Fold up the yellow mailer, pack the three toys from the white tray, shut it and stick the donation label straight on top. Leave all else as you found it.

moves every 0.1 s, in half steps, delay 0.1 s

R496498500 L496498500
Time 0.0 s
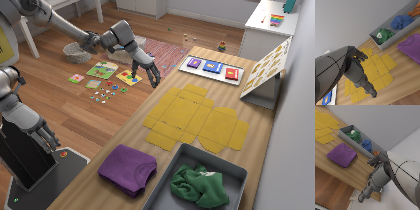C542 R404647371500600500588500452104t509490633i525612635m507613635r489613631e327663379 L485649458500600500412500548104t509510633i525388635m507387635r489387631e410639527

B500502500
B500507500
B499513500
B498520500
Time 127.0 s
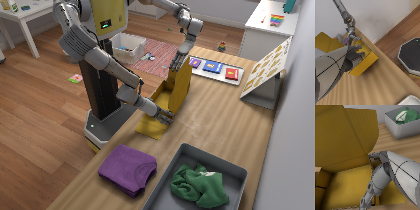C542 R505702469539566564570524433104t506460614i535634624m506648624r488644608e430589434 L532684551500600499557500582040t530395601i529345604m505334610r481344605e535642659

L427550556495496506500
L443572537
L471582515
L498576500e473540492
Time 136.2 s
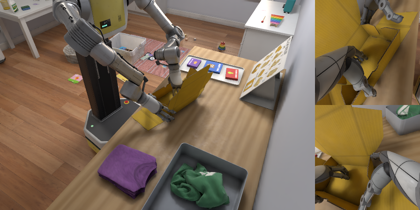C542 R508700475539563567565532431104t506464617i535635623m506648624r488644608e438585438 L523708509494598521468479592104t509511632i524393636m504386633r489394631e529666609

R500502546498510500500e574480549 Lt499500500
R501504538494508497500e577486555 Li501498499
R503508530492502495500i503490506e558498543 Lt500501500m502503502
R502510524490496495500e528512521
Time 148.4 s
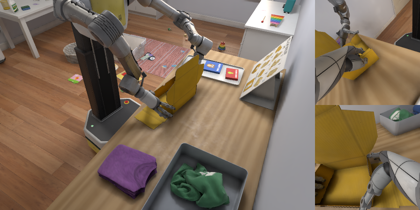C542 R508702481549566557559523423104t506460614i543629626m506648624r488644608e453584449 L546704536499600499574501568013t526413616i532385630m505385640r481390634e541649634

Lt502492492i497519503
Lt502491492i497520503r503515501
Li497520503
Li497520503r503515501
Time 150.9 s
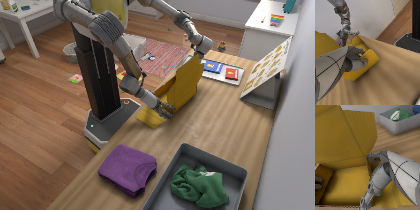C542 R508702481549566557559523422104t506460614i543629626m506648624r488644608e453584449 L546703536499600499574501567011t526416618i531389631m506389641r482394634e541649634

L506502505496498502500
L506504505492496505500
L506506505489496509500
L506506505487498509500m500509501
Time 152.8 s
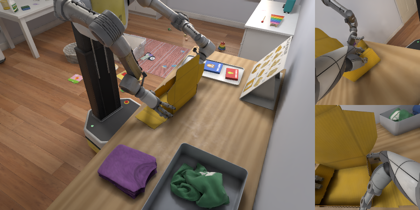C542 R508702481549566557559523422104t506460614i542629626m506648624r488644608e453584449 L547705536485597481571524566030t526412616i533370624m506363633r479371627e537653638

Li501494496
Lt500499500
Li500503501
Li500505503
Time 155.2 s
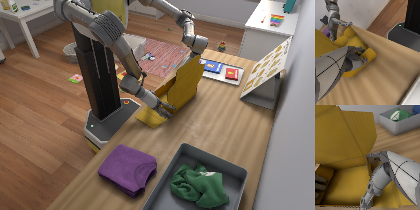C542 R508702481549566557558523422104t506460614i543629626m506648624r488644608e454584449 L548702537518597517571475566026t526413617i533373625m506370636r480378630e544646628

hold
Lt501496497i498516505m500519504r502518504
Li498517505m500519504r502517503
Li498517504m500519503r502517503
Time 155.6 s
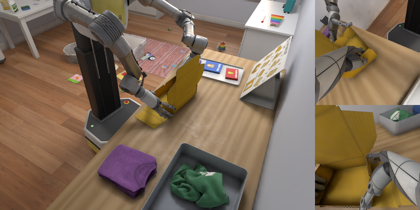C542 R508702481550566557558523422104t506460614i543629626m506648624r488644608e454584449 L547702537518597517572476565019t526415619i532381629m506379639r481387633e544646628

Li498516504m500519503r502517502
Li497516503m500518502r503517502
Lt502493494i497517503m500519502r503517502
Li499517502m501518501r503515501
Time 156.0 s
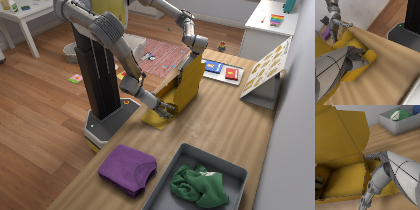C542 R508703481550566556559521422104t506464617i542625628m506648624r488644608e453585449 L548702537518597516571476566016t524420622i529388631m505389641r482398635e545646628

L498500502i499518502m501518501r502514500
Lt502490493i499518502m501517501r502513500
Li499519502m501517500r502513500
Li499519502r502513500
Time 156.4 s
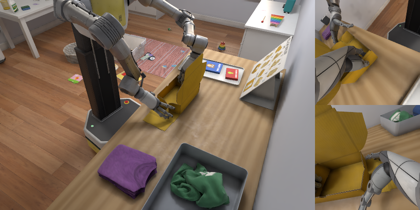C542 R508703481550566556560520422104t506464617i542625628m506648624r488644608e453586449 L548702537518597516571476566014t524424624i528393632m504395641r482404635e544646629

Lt503487491i499518501m501516500
Li499518501m501516500r502511499
hold
Li499518500r502511499
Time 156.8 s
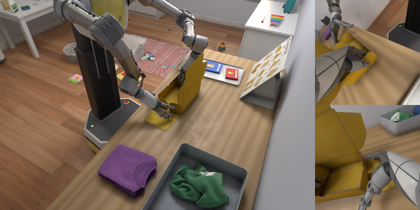C542 R508703481551566556560520422104t506464617i542625628m506648624r488644608e453586449 L547702537518597516571476566013t523427626i528397633m505399642r483408635e544646628

Li500518500m501514499
Li500518500r502510499
Li499519500m501514499
Li499519500m501514499
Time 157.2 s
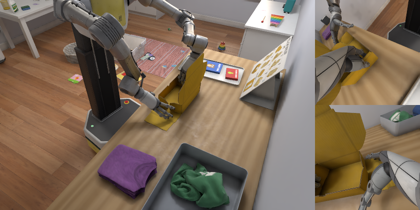C542 R508703481551566556560520422104t506464617i542625628m506648624r488644608e453586449 L547702537518597516571476566012t523428627i528398633m505401641r483410635e544646628

hold
Li499519499m501514499r501509500
Li499520499
hold
Li499520499m501514499
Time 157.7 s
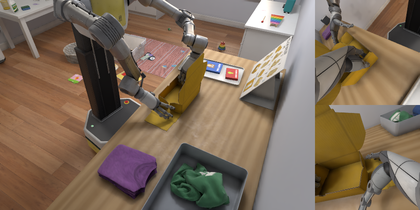C542 R508703481551566556560520422104t506464617i542625628m506648624r488644608e453586449 L547702537518597516571476566012t523429627i528400633m505402641r483411635e544646628

Li499521499
Lr501507499
Li499521499
hold
Li499522499
hold
Lr501506500
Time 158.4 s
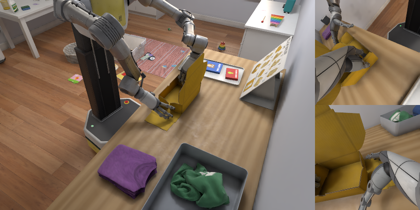C542 R508703481551566556560520422104t506464617i542625628m506648624r488644608e453586449 L547702537518597516571476566011t522429627i528401633m505403641r483412635e544646628

Li499522498
hold
Lm501512499
Li499523498m501512499
Lr501505499
Li499523498
Lr501504500
Li499524498r501504500
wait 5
Lr501504500
hold
hold
hold
Lm501511499
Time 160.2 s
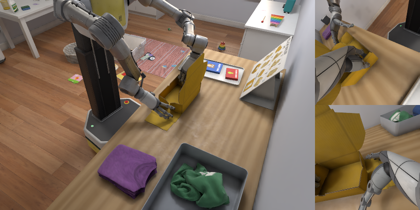C542 R508703481551566556560520422104t506464617i542625628m506648624r488644608e453586449 L548702537518597516571476566011t522430627i528402633m505404641r483412635e544646629

Lr501503500
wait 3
L500500502502500498500
hold
Li499524497
hold
Lr500503500
Li498525497
hold
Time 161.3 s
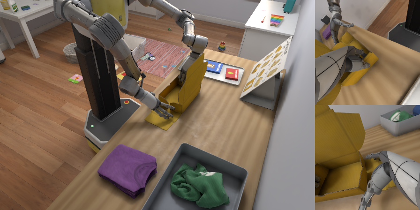C542 R508703481551566556560520422104t506464617i542625628m506648624r488644608e453586449 L548702537518597517571475566010t522430628i528403633m505405641r483412635e544646629

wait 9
Lr501503500
hold
hold
hold
hold
L498508500
L498516500
L498522502i498525497
L498526502i498525497
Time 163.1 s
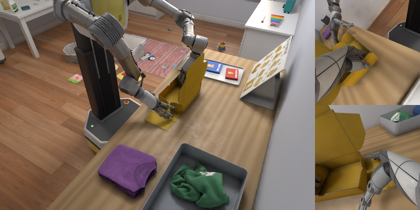C542 R508703481551566556560520422104t506464617i542625628m506648624r488644608e453586449 L548702537518597516571476566010t522431628i528405632m505407641r484414635e544646628

L500530502i499517500m500517498r502513497
L500532502i498517499m500516497
Li498517499m500516497r501512497
L502524504m500516497r501512497
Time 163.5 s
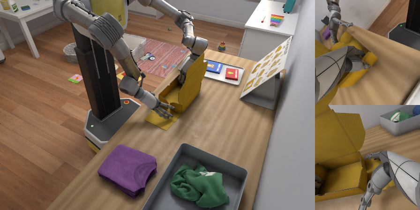C542 R508703481551566556560520422104t506464617i542625628m506648624r488644608e453586449 L547705536517597515571477566004t522433629i527411632m505414639r485421633e544647628

Li499516499m500516497r502512497
hold
hold
Lr501510497
hold
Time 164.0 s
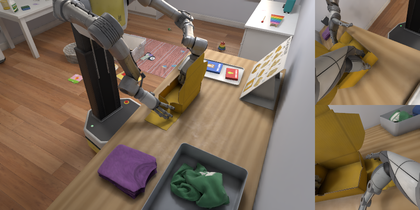C542 R507703480551565556560520422104t506464617i542625628m506648624r488644608e453586449 L547705536517597515572477566004t521435630i527413632m505417639r485424632e543648628

hold
L505520507
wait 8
L505524507
L504528504
L504532504
L504534502i499513499
L504534504
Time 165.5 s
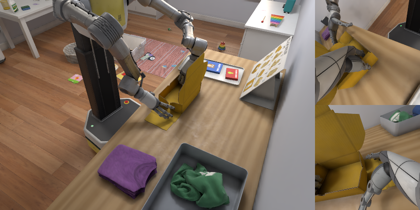C542 R507703481551565556560520422104t506464617i542625628m506648624r488644608e453586449 L547706536517597515572477566004t521437631i527415632m505419638r485426632e543648628

Lm501511498r501507499
hold
hold
hold
Lr501506499
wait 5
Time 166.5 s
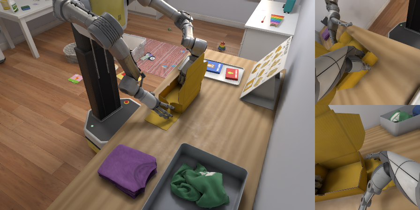C542 R507703481551565556560520422104t506464617i542625628m506648624r488644608e453586449 L546706535518597514572477566004t521438631i527416632m506420638r485427631e543648628

hold
hold
hold
hold
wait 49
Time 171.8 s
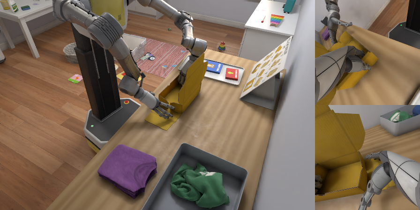C542 R507703481551565556560520422104t506464617i542625628m506648624r488644608e453586449 L546706535518597514572477566004t521438631i527416632m506420638r485427631e543648628

R484464495500496502500
R471432491498492502500
R473436492494484503500
R482464496494478503500
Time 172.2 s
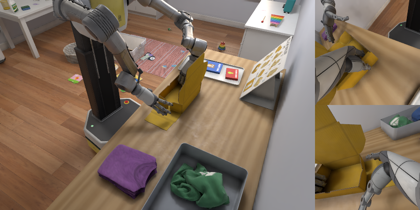C542 R503694479548567557562520424104t506464617i542625628m506648624r488644608e450579447 L546706535518597514572477566004t521438631i527416632m506420638r485427631e543648628

R490480497492476505500
R492484497492476505500
R492484497492474505500
R492484497492472505500
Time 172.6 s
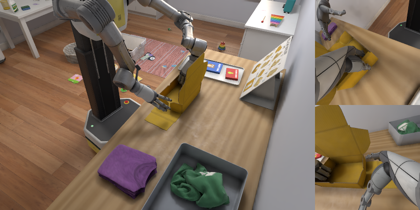C542 R500690479536572560574517435104t506464617i542625628m506648624r488644608e448570447 L546706535518597514572477566004t521438631i527416632m506420638r485427631e543648628

R492484497492472505500e493470505
R492484497492474505500
R494486499492474505500
R494486499490474505500
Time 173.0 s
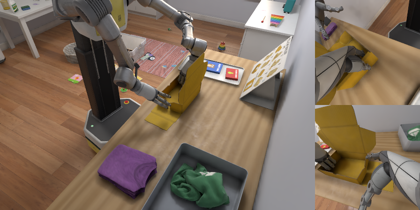C542 R498687479519577561586517452104t506464617i542625628m506648624r488644608e446562448 L546706535518597514572477566004t521438631i527416632m506420638r485427631e543649628

R492486499490474505500
R492484499492474505500e479482492
R492486499492474505500e469488483
R492486499492472503500
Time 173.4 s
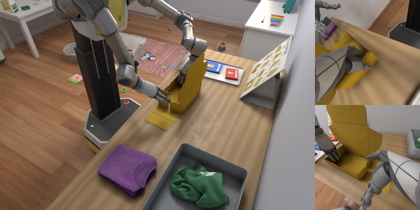C542 R495684478507581558592517466104t506464617i542625628m506648624r488644608e444558448 L546706535518597514572477566004t521438631i527416632m506420638r485427631e543649627

R492486499492472505500
R494484499490474505500
R494484501490474505500
R492486501492474505500
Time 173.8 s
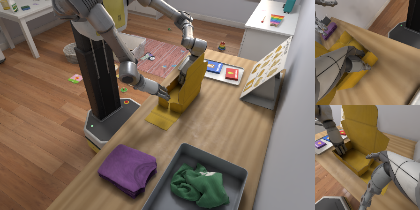C542 R493681478493585552597518483104t506464617i542625628m506648624r488644608e439555447 L546706535518597514572477566004t521438631i527416632m506420638r485427631e543649628

R492486501492474505500
R492486499492474505500
R494486501492472505500
R494486501492474505500
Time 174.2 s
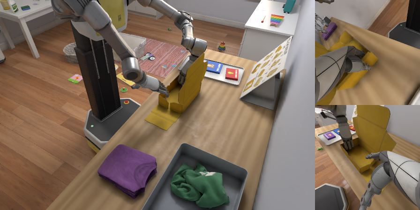C542 R490678478481588543598521501104t506464617i542625628m506648624r488644608e435553445 L546706535518597514572477566004t521438631i527416632m506420638r485427631e543649628

R492486501492474503500
R492488503492474503500
R492488503492474505500
R493488505492476505500
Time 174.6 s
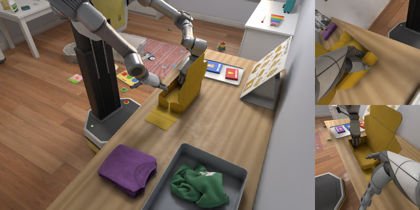C542 R488675478469590531595525520104t506464617i542625628m506648624r488644608e428555440 L546706535518597514572477566004t521438631i527416632m506420638r485427631e543649628

R495488506492476505500
R497490514492476503500
R505496535494476503500
R517502562494476503500
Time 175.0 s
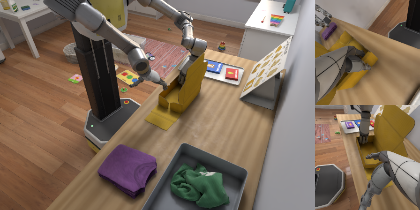C542 R486673479463591521590529533104t506464617i542625628m506648624r488644608e427556440 L546706535518597514572477566004t521438631i527416632m506420638r485427631e543649628

R529510583496480502500
R536518598500484500500
R537520602502486500500
R537520602502488498500e597492585
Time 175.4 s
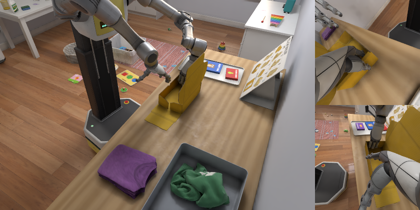C542 R492676497460591514584531545104t506464617i542625628m506648624r488644608e442554449 L546706535518597514572477566004t521438631i527416632m506420638r485427631e543649627

R537520602500488498500e597488601
R537520602500488498500e591494606 Lm500510499
R539520602502488498500e578504599
R536518594502488498500e563512586
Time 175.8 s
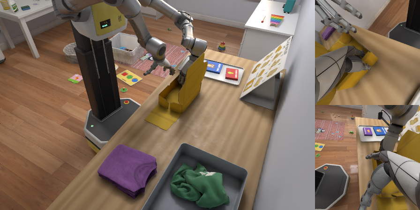C542 R500681521459591510579530553104t506464617i542625628m506648624r488644608e465554473 L547706535518597514572477566004t521438631i527416632m505420638r485427631e543649627

R521512558e536510551
R508504519e512504519
R500500498500500498500e500500500
Re498500498
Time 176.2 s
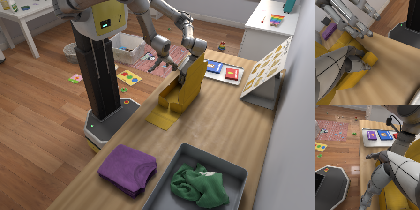C542 R503682528459591509577529556104t506464617i542625628m506648624r488644608e470555480 L546706535518597514572477566004t521438631i527416632m505420638r485427631e543649627

hold
hold
hold
Rt501511507i499504498m500501500
R500500500t506549520i495514492m500505497r499502500
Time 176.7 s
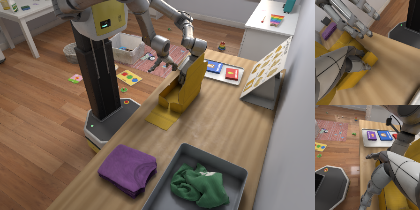C542 R503682528460591509577529556104t506464617i542625628m506648624r488644608e470554480 L547706535518597514572478566004t521438631i527416632m505420638r485427631e543649627

Rt514593514i495523483m499509494r497504501
Rt521618486i491521483m499514489r495510499
Rt519595467i493518482m499510491r494508499
Rt511551472i493510489m500508492
